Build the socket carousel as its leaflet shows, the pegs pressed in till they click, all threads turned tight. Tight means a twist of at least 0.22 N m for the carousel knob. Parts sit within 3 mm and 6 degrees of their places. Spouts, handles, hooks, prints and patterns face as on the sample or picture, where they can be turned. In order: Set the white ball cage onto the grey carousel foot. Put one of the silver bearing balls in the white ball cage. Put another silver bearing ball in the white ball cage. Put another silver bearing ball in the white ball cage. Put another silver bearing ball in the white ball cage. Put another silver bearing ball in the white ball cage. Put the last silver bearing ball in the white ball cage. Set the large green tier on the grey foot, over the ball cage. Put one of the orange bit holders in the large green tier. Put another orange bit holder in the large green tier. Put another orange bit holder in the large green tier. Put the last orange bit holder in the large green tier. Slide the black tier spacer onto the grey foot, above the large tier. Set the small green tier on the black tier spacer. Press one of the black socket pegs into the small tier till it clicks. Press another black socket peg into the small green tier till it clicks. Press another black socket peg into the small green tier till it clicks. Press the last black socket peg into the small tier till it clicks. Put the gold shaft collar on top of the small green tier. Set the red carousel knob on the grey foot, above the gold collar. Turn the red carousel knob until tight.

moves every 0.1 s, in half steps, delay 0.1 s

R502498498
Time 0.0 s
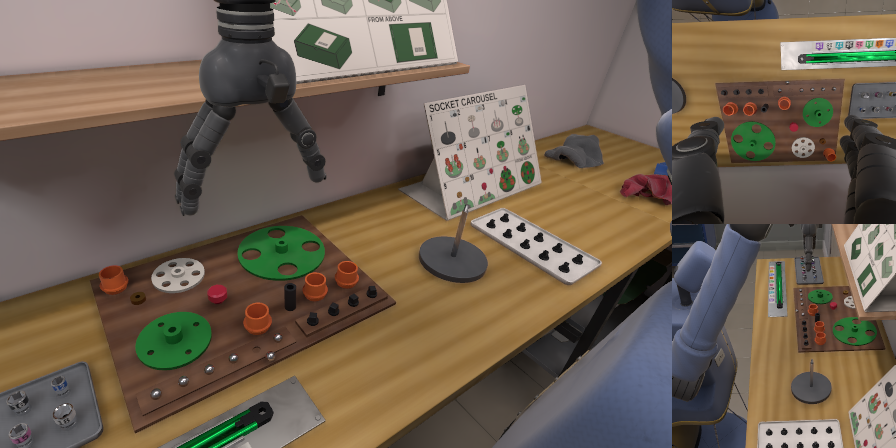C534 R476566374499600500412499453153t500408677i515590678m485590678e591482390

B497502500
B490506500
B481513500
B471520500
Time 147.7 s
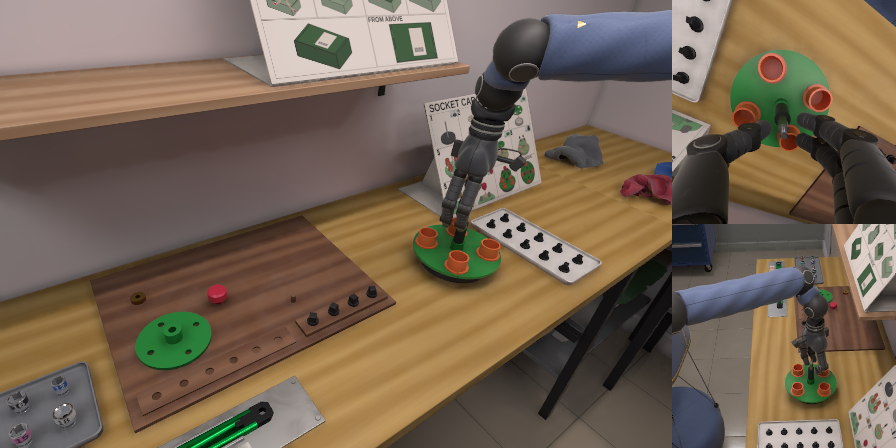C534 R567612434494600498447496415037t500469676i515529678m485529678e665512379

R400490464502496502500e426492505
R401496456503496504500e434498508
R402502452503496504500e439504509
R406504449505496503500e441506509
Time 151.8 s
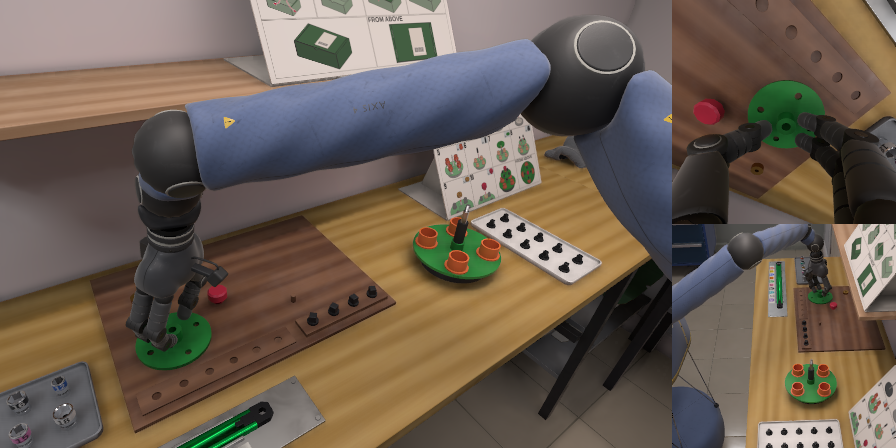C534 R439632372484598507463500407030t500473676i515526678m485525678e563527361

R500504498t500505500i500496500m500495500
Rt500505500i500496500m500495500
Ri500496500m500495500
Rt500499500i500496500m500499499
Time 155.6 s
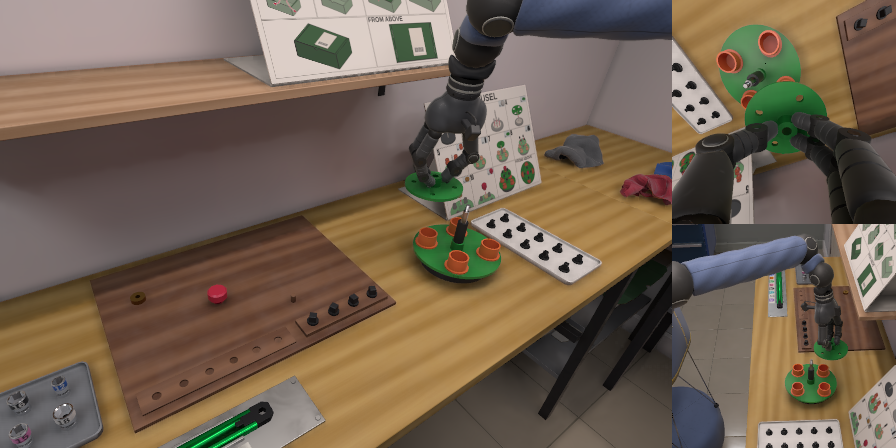C534 R560594443498598517400500492016t500481676i515519677m485519678e656503372

hold
hold
R500496498
hold
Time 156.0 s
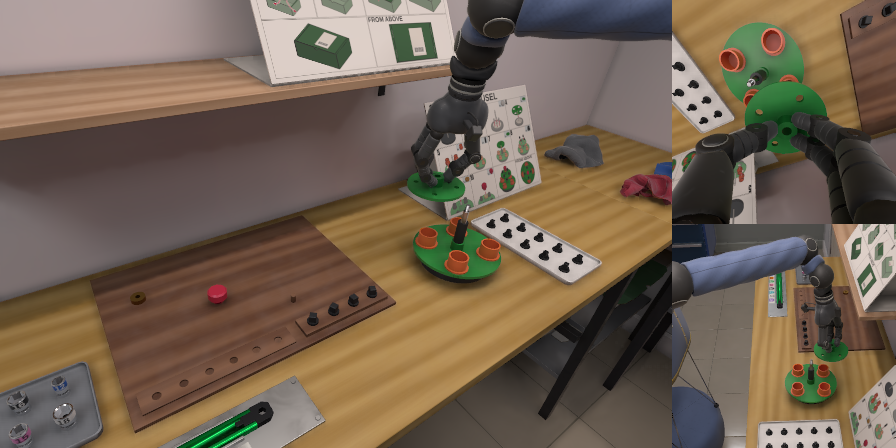C534 R560594443499598518400500491016t500481676i515519677m485519678e656503372

R507496493500498502500
R519498481499498504500
R536498472497498505500
R548498467497498507500
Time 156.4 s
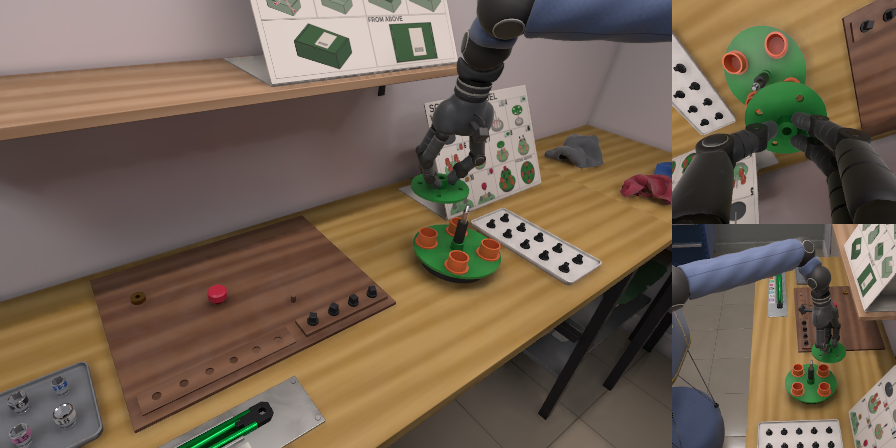C534 R564595440497599517400498490016t500481676i515519677m485519678e663504372

R547498465e570512494
R544500467498500502500e557508492
R534500473e541506492
R527498478e530506496
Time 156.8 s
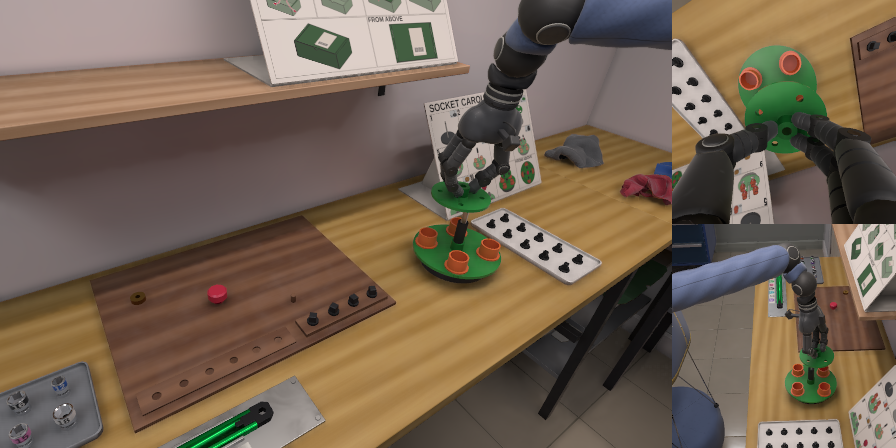C534 R573595434494599516401495490016t500481676i515519677m485519678e676505369

R516504485t500517493i500488495e518508501
R505514493e509512509
R499522496e504514514
R499522496e504514514
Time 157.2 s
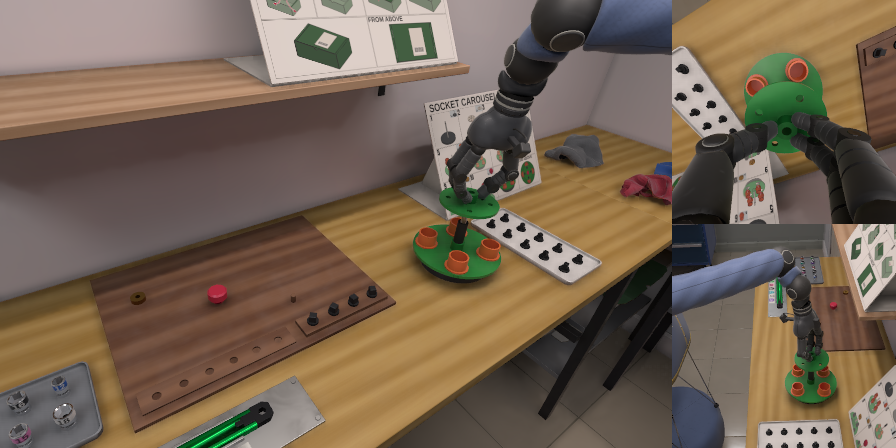C534 R575599432494599516401496490016t500481676i515519677m485519678e679507370

R499518496e504512512
R500514498e503512510
R500508498e501508508
Re503506504
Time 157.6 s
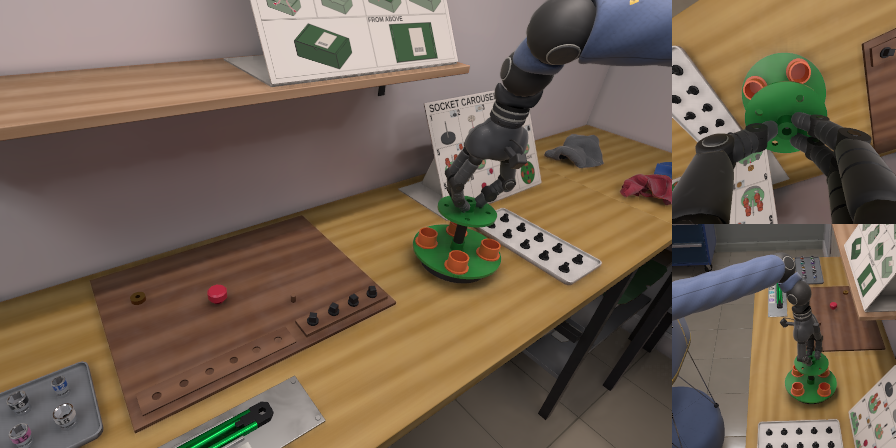C534 R575603433494599515401496490016t500481676i515519677m485519678e679508371

hold
hold
hold
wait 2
R497494496
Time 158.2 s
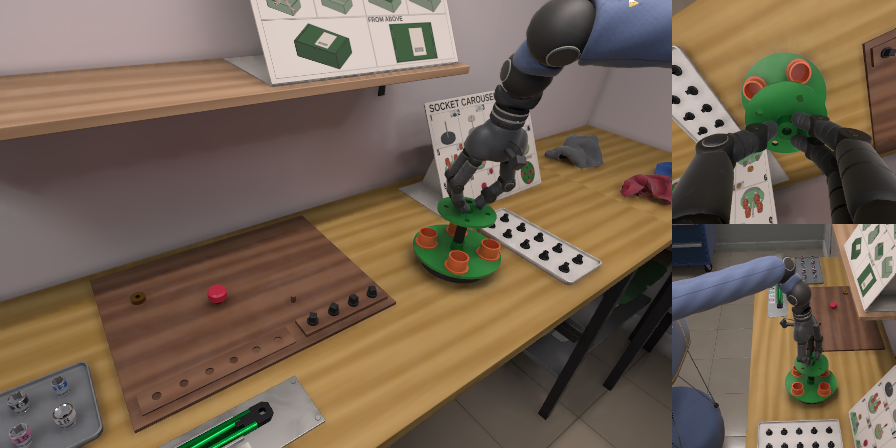C534 R575603433494599515401496490016t500481676i515519677m485519678e679508371

hold
hold
hold
R499510496
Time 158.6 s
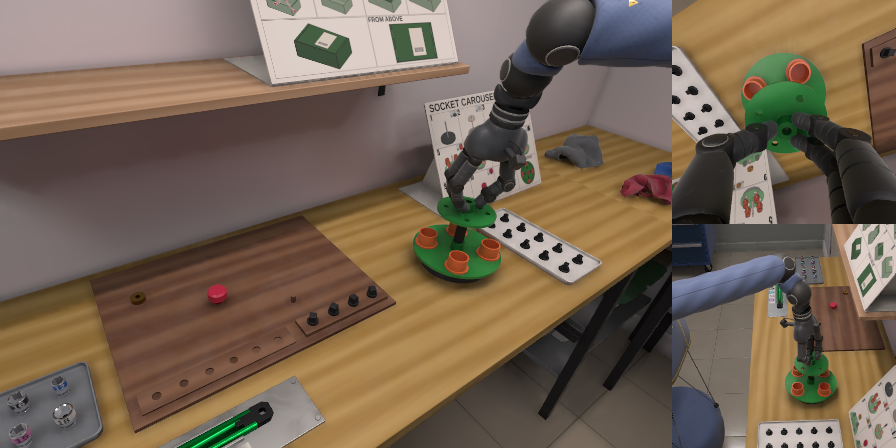C534 R575603432494599515401496490016t500481676i515519677m485519678e679508371

R499524496
R500526498
R500518498
hold
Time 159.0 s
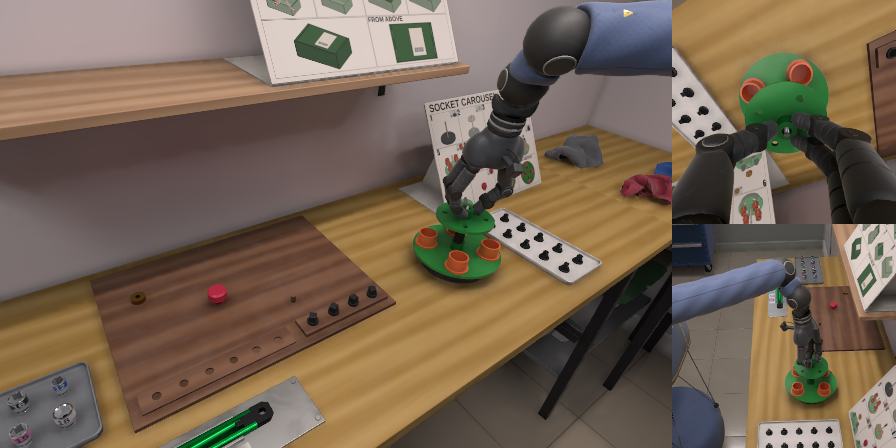C534 R575608432494599515401496490016t500481676i515519677m485519678e680511373

R499500496
hold
hold
Rt500512495i500491497m500487495
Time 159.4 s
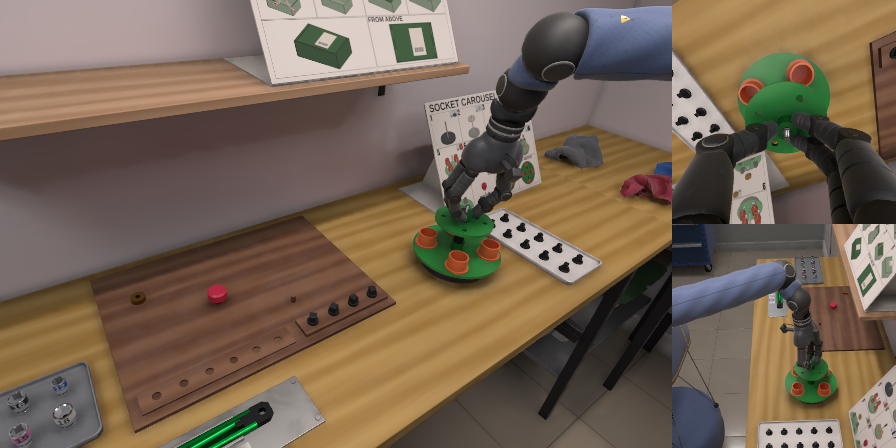C534 R575609432494599516401496490016t500481676i515519677m485519678e680511374

R500494498t500504499i500497499m500495499
Rt500499500i500501500m500501500
R499492496t500498500i500502500m500502500
R499484496t500497500i500503500m500503500
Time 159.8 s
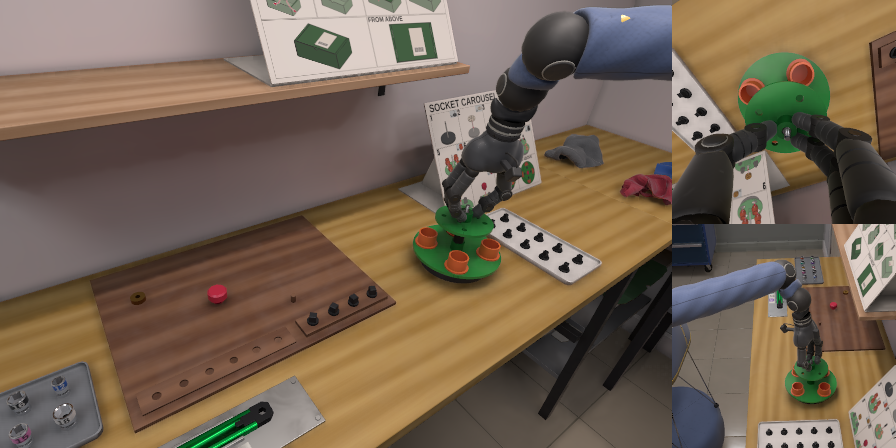C534 R575608432494599515401496490020t500479676i515520677m485521679e680511373

R500474498500498500500t500497500i500504500m500504500e497490492
R495456497496492499500t500493500i500508500m500507499e488482488
R487442492493482497500i500505500e474476486
R465444479489468494500m500504500e446470488
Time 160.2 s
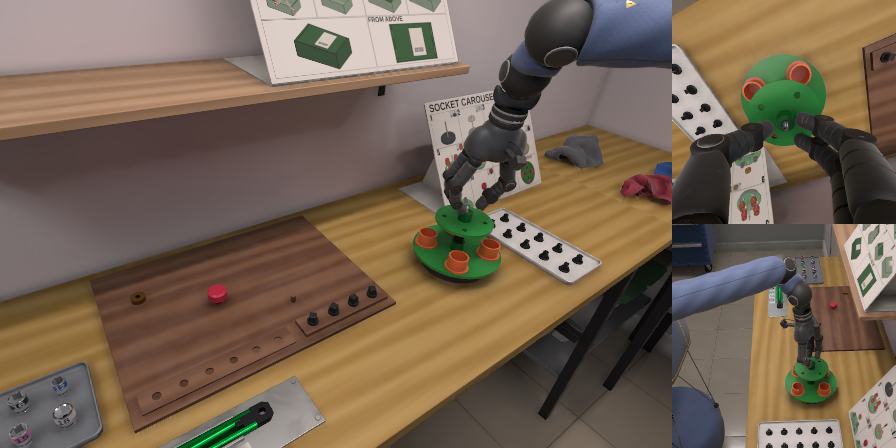C534 R574600432494599512401496484032t500473676i515527677m485527678e677507370

R443458468484460490500t500498500m500501500e414468492
R429482460484462488500i500501500e403474500
R431502460489470492500i500501501e413486503
R460504474493484495500e452496505
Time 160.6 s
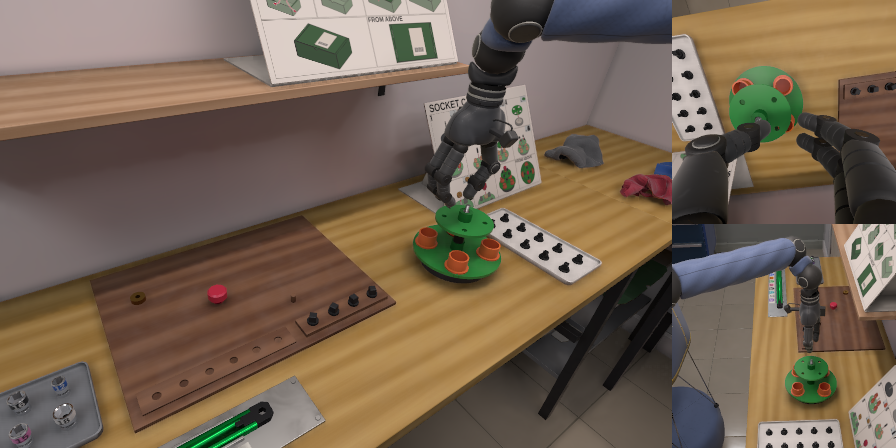C534 R561596424499600502409500459035t500471676i515528678m485528678e659501369

R488500488e482502505
hold
hold
hold
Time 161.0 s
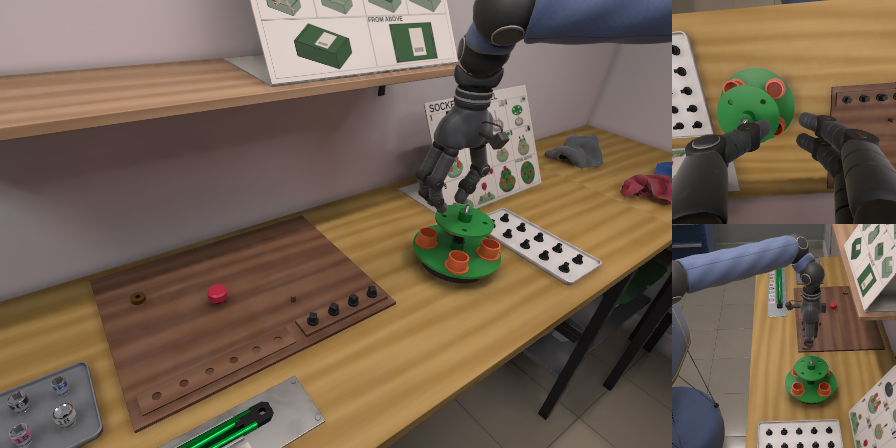C534 R560596423500600500410500457035t500471676i515528678m485528678e657500369

hold
R498498498
R498498498
hold
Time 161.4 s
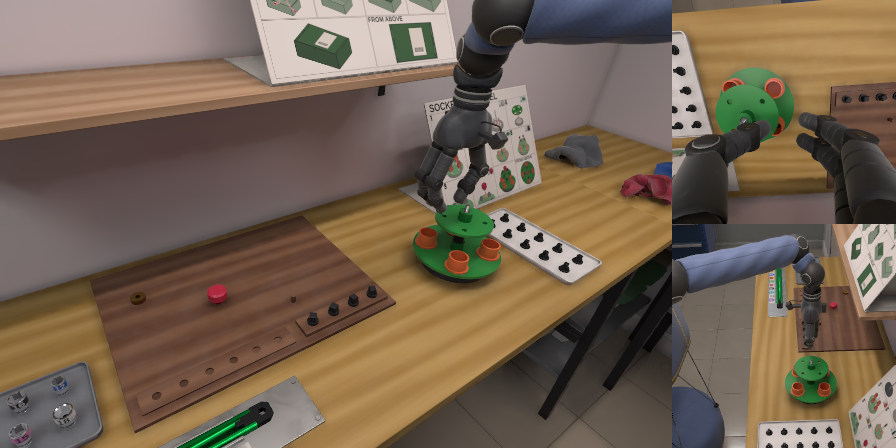C534 R559596423500600500410500457035t500471676i515528678m485528678e657500369

hold
Rt500499500
Rt500491504i500509503m500509503
Rt500471506i500528505m500527505
R499496496500498500500t500455504i500549502m500549503
Rt500452498i500550498m500550498
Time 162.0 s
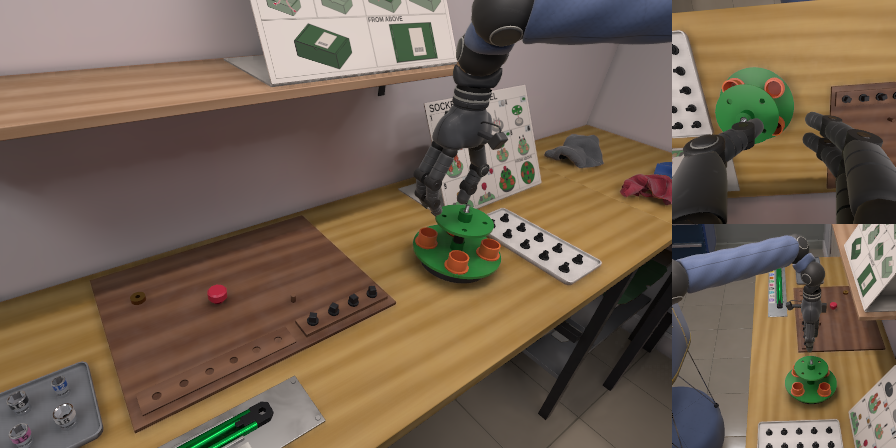C534 R559596423500600500410500456087t500445683i515554684m485554683e657500369

Rt500467495i500534495
Rt500480495i500518495m500518495
R498498498t500489496
Rt500494498
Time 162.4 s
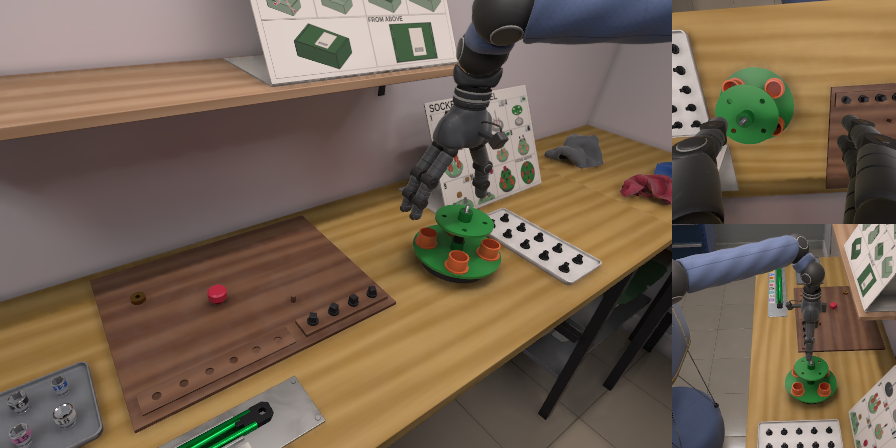C534 R559596423500600500410500456153t500409677i515589678m485589679e657500369

R495496495t500503499i500497499m500497499
R482492485500496500500t500512500i500488500m500488500
R466490475500486500500t500512500i500488500m500488500
R457502468500470500500t500511500i500488500m500489500
